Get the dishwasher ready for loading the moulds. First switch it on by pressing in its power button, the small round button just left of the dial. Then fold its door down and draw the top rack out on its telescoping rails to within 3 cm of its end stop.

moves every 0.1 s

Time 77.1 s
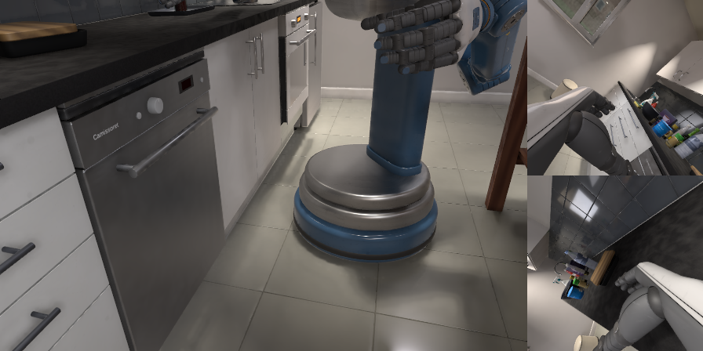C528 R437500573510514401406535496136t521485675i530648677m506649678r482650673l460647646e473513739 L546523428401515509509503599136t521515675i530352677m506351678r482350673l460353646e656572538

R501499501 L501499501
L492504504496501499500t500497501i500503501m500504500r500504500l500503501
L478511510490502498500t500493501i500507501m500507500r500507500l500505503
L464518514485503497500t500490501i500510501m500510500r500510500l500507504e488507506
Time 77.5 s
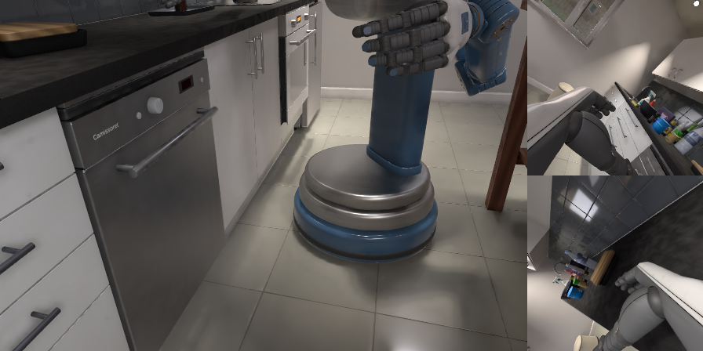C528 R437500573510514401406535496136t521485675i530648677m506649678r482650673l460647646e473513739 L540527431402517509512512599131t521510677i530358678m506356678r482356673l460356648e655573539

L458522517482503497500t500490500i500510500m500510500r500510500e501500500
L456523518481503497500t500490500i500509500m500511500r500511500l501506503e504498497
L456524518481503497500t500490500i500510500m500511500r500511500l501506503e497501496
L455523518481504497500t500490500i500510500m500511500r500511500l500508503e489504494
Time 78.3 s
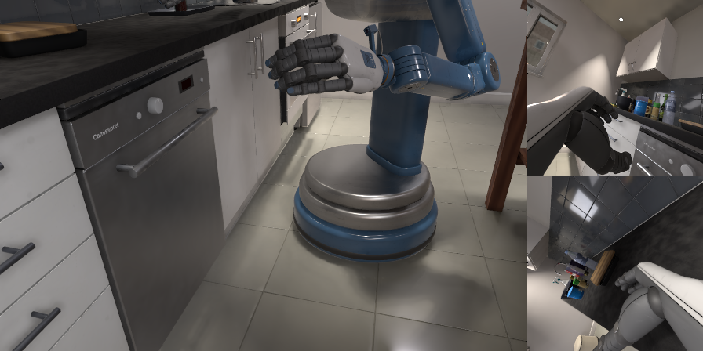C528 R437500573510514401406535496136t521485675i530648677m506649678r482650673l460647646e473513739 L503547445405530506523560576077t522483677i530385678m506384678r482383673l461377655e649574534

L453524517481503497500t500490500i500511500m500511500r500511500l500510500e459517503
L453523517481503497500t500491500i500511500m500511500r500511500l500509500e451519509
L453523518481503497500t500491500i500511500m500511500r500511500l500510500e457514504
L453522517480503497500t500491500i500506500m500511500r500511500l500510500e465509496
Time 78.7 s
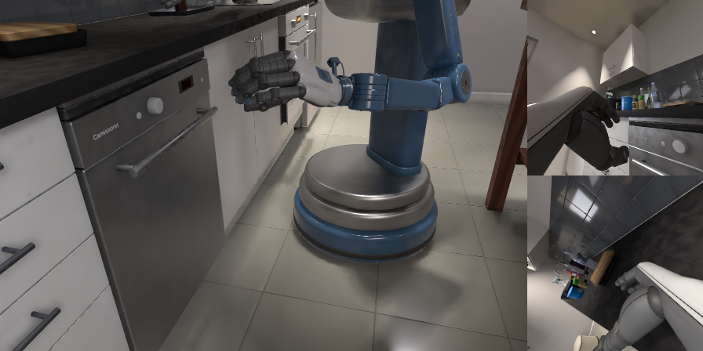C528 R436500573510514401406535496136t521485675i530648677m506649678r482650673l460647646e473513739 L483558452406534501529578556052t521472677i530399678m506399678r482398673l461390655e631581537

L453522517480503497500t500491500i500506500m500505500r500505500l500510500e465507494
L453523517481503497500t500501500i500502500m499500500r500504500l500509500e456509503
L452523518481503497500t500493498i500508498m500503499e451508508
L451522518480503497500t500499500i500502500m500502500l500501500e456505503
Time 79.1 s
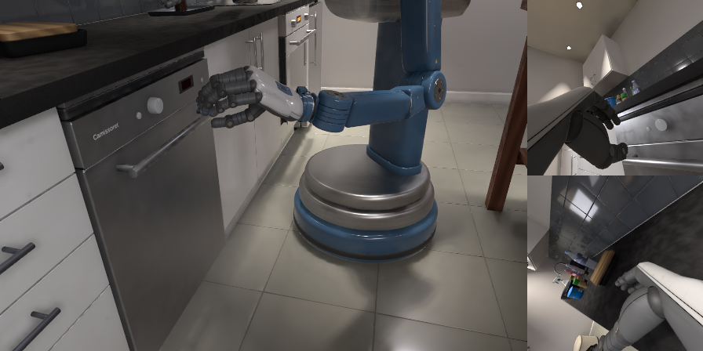C528 R437500573510514401406535496136t521485675i530648677m506649678r482650673l460647646e473513739 L463567458407537494533589531039t521465676i530405677m506403677r482403673l461400655e614585539

L451521518480502497500t500496500l500501500e458503501
L456520516482502497500t500498500i500500501e460502501
L462517515485502497500t501485497i500508498m500505499e470499496
L475510509490501498500t500499501i500500499m500501500e485498490
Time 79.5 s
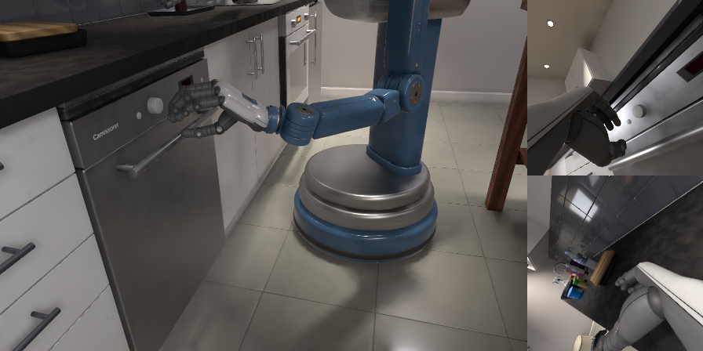C528 R436500573510514401406535496136t521485675i530648677m506649678r482650673l460647646e473513739 L445575465408537487537593507027t522456675i530409677m506406677r482404673l461401655e598586540

L490504504i500497500m500499500
hold
Lt500503500
hold
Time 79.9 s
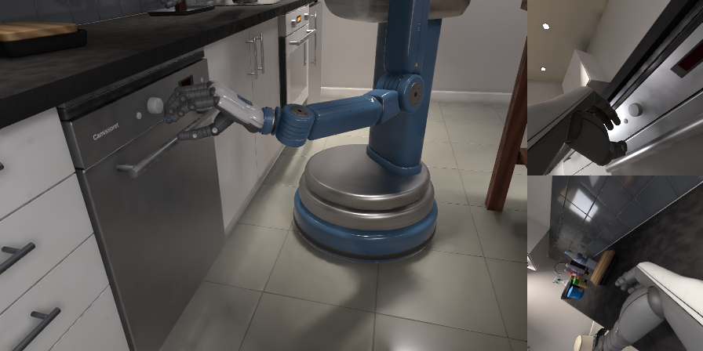C528 R437500573510514401406535496136t521485675i530648677m506649678r482650673l460647646e473513739 L444576465408537487537593506037t521462677i530404678m506404678r482404673l461401655e597585539

hold
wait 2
L502498500499500500500
hold
hold
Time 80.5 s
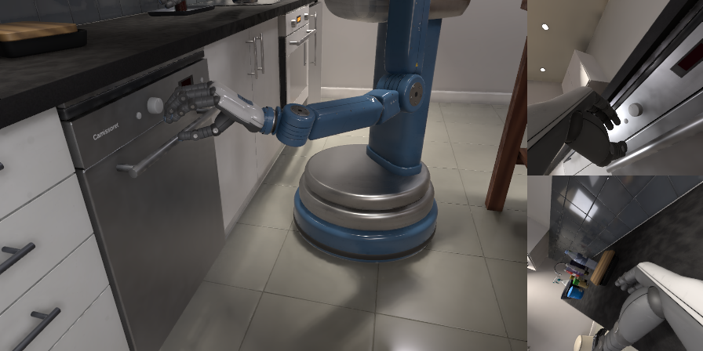C528 R437500573510514401406535496136t521485675i530648677m506649678r482650673l460647646e473513739 L444576465408537486537593505038t521463677i530404678m506404678r482404673l461401655e598585539

hold
L491498498
L481498496
L474497495
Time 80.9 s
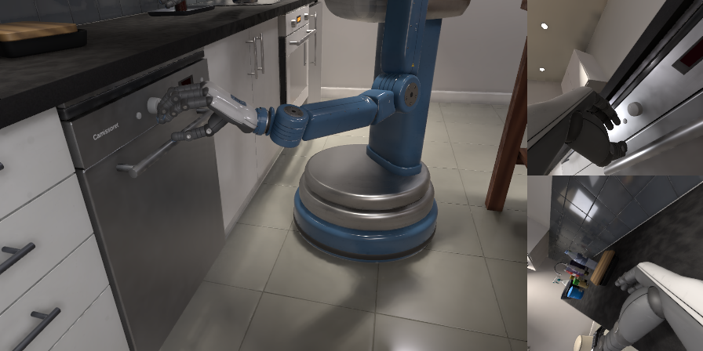C528 R437500573510514401406535496136t521485675i530648677m506649678r482650673l460647646e473513739 L439576464408537487537593505038t521463677i530404678m506404678r482404673l461401655e594585538

L476498496
L481497498
L487498499
L491498500
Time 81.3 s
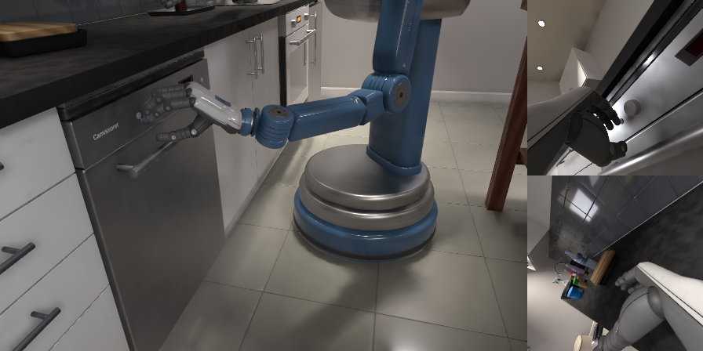C528 R437500573510514401406535496136t521485675i530648677m506649678r482650673l460647646e473513739 L432575463408537487537593505038t521463677i530404678m506404678r482404673l461401655e586584536

L492499500
L492498500e492498495
L493498500
L495500501
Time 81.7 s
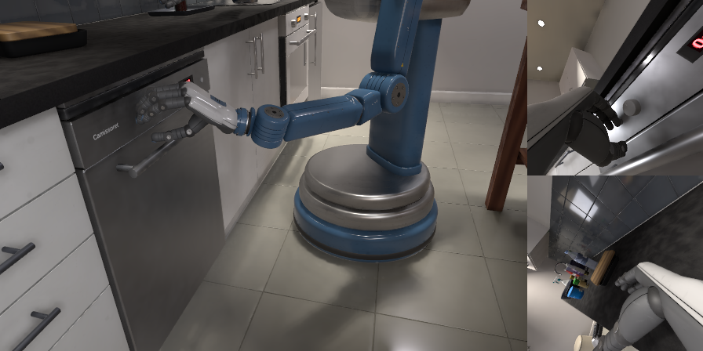C528 R437500573510514401406535496136t521485675i530648677m506649678r482650673l460647646e473513739 L429575463408537486537593505035t521463677i529409676m506404678r482404673l461401655e584583535

Li501495502
L497501501i501494502
R500499500 Li501493502
L499501501i501492502
R501499500 L513500498500501498500i501491503
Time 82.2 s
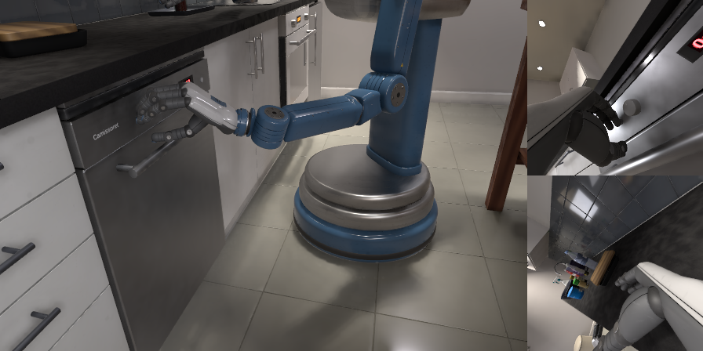C528 R436500573510514401406535496136t521485675i530648677m506649678r482650673l460647646e473513739 L430575463408537487537593505036t521463677i530407677m506404678r482404673l461401655e583583535

L530499495500503497500i501491503e532500482
L540498499500506495500i500494501e549497470
L538500509500509494500i500502499e552493467
R502499500 L530502525500511493500i499504498e548491469
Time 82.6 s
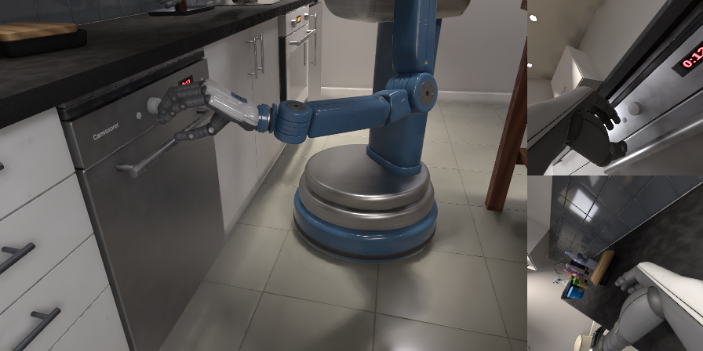C528 R437500573510514401406535496136t521485675i530648677m506649678r482650673l460647646e473513739 L444576465410544495544590501039t522463677i530401679m506404678r482404673l461401655e601582525

L522504540500512492500i500504499
L517505549499514491500
L515504552499514490500i500501500
L515504552500515490500e529479463
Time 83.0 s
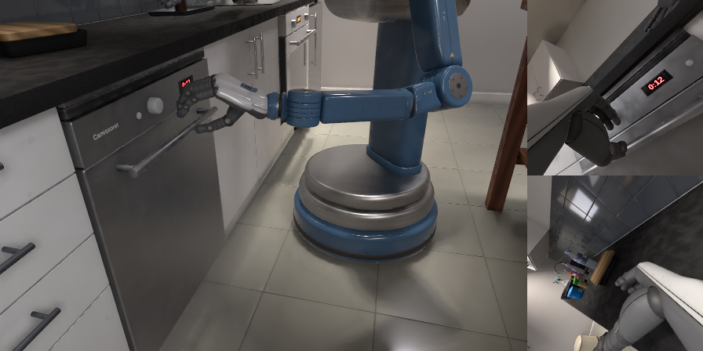C528 R437500573510514401406535496136t521485675i530648677m506649678r482650673l460647646e473513739 L451579485418556510555583491038t522463677i530404678m506404678r482404673l461401655e618577514

L515505552500515490500e523478463
L510508547500512492500e512484473
L503511542500509494500
L493515531
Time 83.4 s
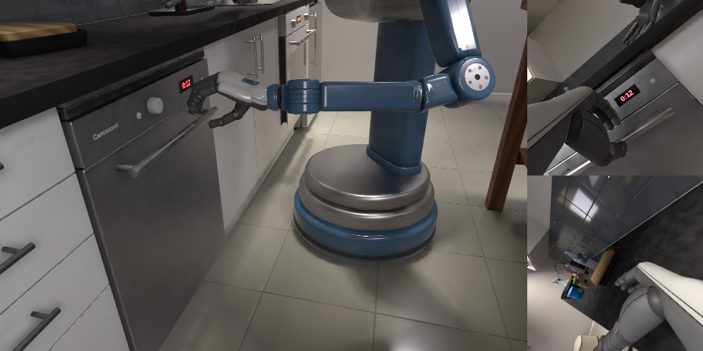C528 R437500573510514401406535496136t521485675i530648677m506649678r482650673l460647646e473513739 L455583502426564520561577483038t522463677i530404678m506404678r482404673l461401655e625570502

L485517520500503499500t500499500i500502500m500501500r500502500l500502500
L481517511t500495500i500505500m500505500r500505500l500505500
L483513507i500505500l500506500
L490507503t500496500i500505500m500505500r500505500l500506500
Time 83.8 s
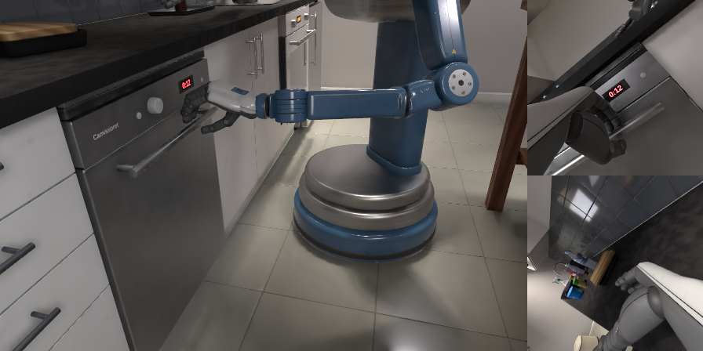C528 R436500573510514401406535496136t521485675i530648677m506649678r482650673l460647646e473513739 L448591509427564522562576481029t522459677i530409678m506409678r482408673l461406655e618574506

L497501501t500496500i500505500m500505500r500505500l500506500
L501499500t500496500i500505500m500505500r500505500l500506500
Lt500496500i500505500m500505500r500505500l501506500
R501499500 Lt499496500i500505500m500505500r500505500l501506500
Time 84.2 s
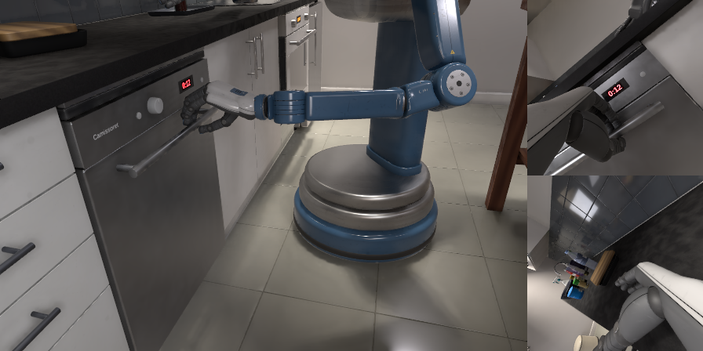C528 R437500573510514401406535496136t521485675i530648677m506649678r482650673l460647646e473513739 L448591509427564522562576481019t522454677i530414678m506414678r482414673l461414655e617574507

Lt499496500i500501500m500500499r500500499l500506500
L505500499500500501500t500494498i500504499m500502499r500502499l500502500
L514502496t502481494i499510497m500505498r500503499
L523503494501500502500t503471489i499518493m501510496
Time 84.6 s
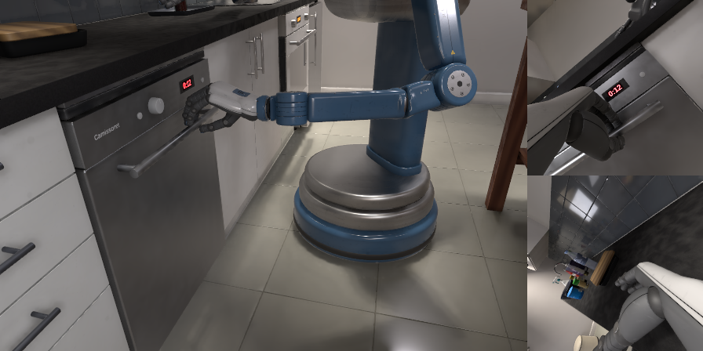C528 R436500573510514401406535496136t521485675i530648677m506649678r482650673l460647646e473513739 L449591508426564522561577481017t522451676i530412679m505412679r482412673l461417655e618575509

R502498501 L531505492501500503500t503471488i499522491m501513494r501507497
L542508489502499504500t503473489i499523492m501514494r501508497
R503498499 L556512485503499505500e536504532
L561516483503500506500m500513495r501506498e534503535
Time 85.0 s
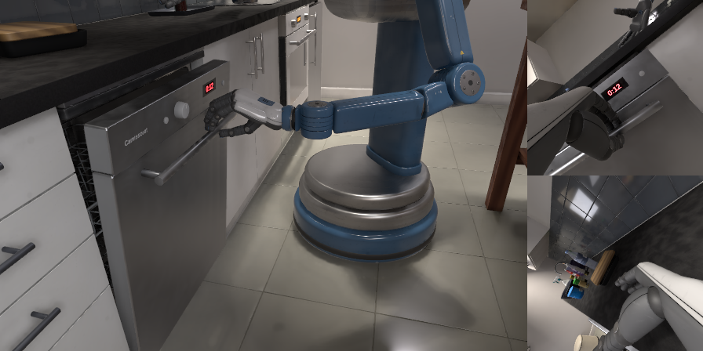C528 R437500572510514402406535495136t521485675i530648677m506649678r482650673l460647646e473513739 L467595503422558523556581483015t522448675i530412679m506411679r482411673l461417655e629577519

L559519484503500506500t503472488i499521492e528502534
R500499501 L555521485502500506500t503471488i499520493e522501531
L554524486502500506500e519500525
L551524487502500505500t501485495i499510497m501506498r500502499
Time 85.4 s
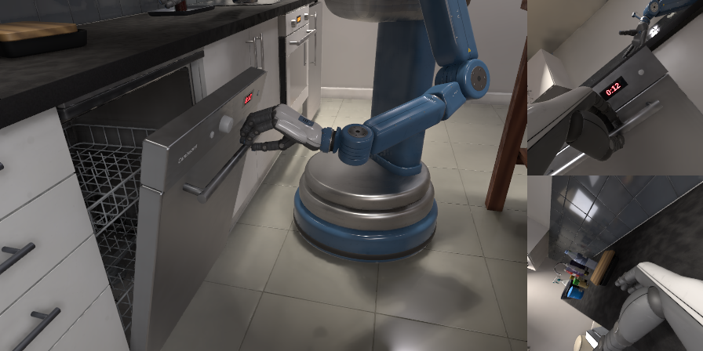C528 R437500573510514401406535496136t521485675i530648677m506649678r482650673l460647646e473513739 L486602497417551524548586485015t522449675i530412679m505412679r482412673l461417655e640578532

L544523489503500504500t500499500i499500500m500500501r500499500
L530517493502501502500t500500499i500499500m500499500l500499500
R501499501 L515508497t500500499i500499500m500499500r500499500
Li500499500m500499499r500499500l500498500
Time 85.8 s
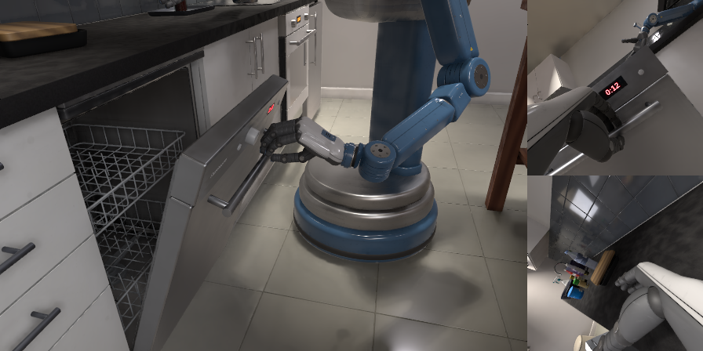C528 R437500573510514401406535496136t521485675i530648677m506649678r482650673l460647646e473513739 L499609493415546525544589487020t521451675i530410679m505410680r482410673l461416655e643577537

Lt500501500m500499499r500498500l500498500
Lt501505500i500496499m500496499r500495500l500494500
L500499501500500500500t500511501i500492499m500493499r500492500l500490500
Li500493499m500495499r500495500l501489500
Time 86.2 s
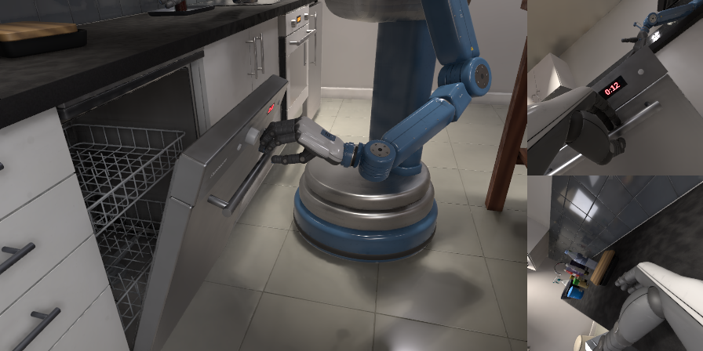C528 R437500573510514401406535496136t521485675i530648677m506649678r482650673l460647646e473513739 L499609494415547525545588487029t522456675i530406678m505406678r482405673l461410655e643577537

Li500497500l500491500
L507495498t500503501i500501500m500501500r500500499
L522487494
L533475492500500499500t500504501i500498500m500497500r500497500l500496500e531486496
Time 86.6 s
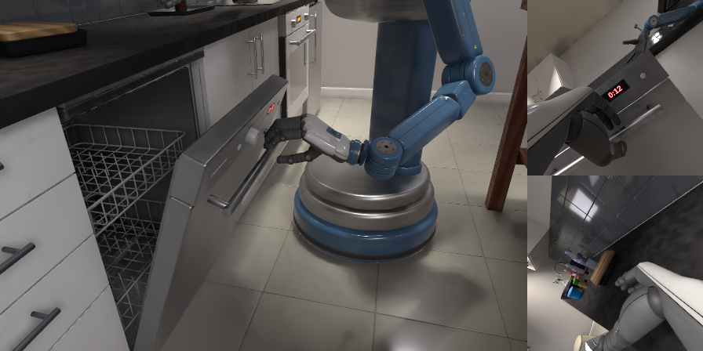C528 R437500573510514401406535496136t521485675i530648677m506649678r482650673l460647646e473513739 L504606492415547525545588487038t521463677i530404678m505404678r482403672l461401655e646576537

L534461493499501497500t500507500i500494500m500493500r500493500l500493500e539480492
R501499501 L529451496498501495500t500510500i500491500m500490500r500491500l500490500e541475486
L522445500498501494500t500511500i500489500m500490500r500490500l500489500e542471481
L514445504498502493500t500511500i500489500m500490500r500489500l500489500e538469474
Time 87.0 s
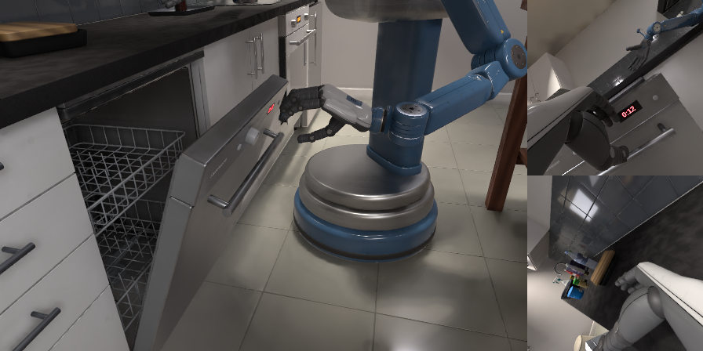C528 R437500573510514401406535496136t521485675i530648677m506649678r482650673l460647646e473513739 L515586491420555525552584484061t521475677i530392678m505392678r482392673l461388656e663566532

L504447507498502493500t500509500i500491500m500492500r500491500l500492499e529470469
L491453511497502493500e518472463
L474461516497501493500l500498500e505475452
L464472520498501493500
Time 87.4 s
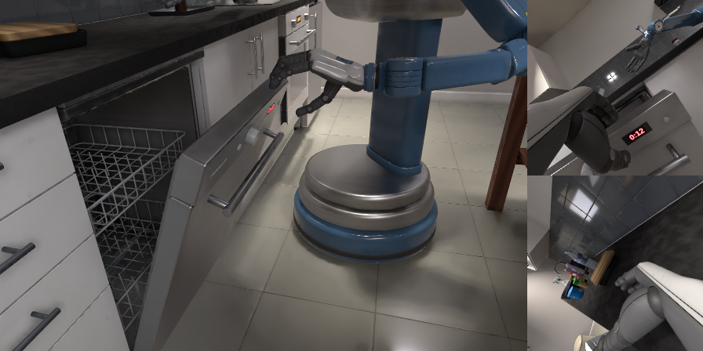C528 R437500573510514401406535496136t521485675i530648677m506649678r482650673l460647646e473513739 L510569496428565524562576479075t521482677i530385678m505386678r482385673l461382655e672553515

L462485519498501495500
L468499515498501498500
L476512511499500500500
L484520507e483514502
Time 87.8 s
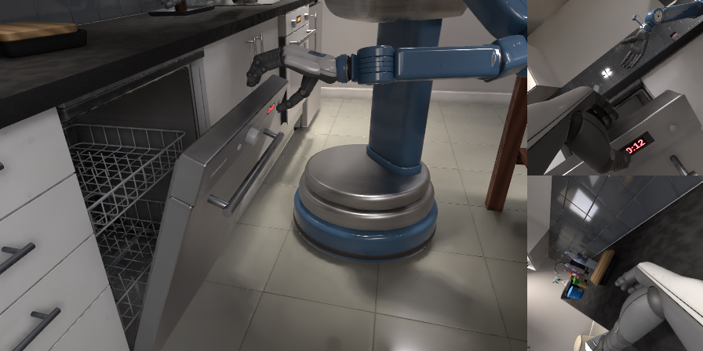C528 R437500572510514401406535496136t521485675i530648677m506649678r482650673l460647646e473513739 L498571502431569524565573477075t521482677i530385678m505386678r482385673l461382655e665549499

L488523504
L492519503
L497511502
hold
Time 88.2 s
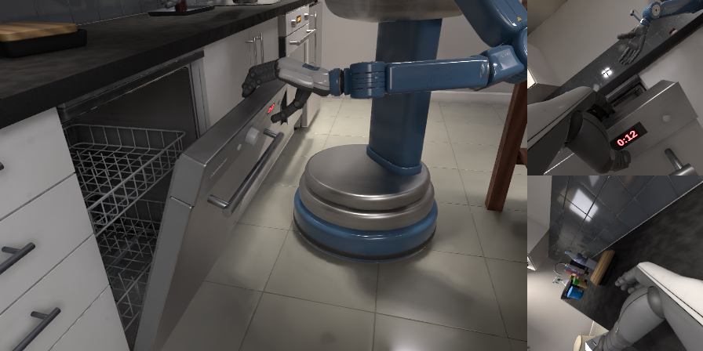C528 R437500573510514401406535496136t521485675i530648677m506649678r482650673l460647646e473513739 L495577503431568524564573478075t521482677i530385678m505386678r482385673l461381655e661555503

hold
hold
L511504498500499500500t500502500i500498500m500497500r500497500l500498500
L522508496500497500500t500506500i500494500m500494500r500494500l501498500
L536515493500495500500t500505500m501495500l501498500
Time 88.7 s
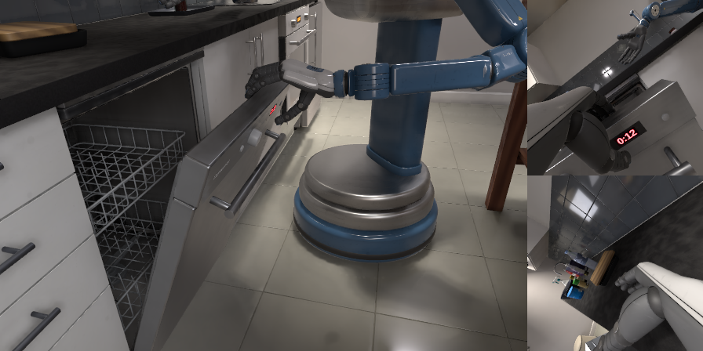C528 R436500573510514401406535496136t521485675i530648677m506649678r482650673l460647646e473513739 L499579501430568523565573478081t521484677i530381678m505382678r482381673l461378655e664555507

L544519492500494500500i500497500m501496500r500497500l500498500e530498541
L551524490500493499500l500498500
L552527490500493499500l500498500
L553529490500493498500i500501500r501503500l500499500
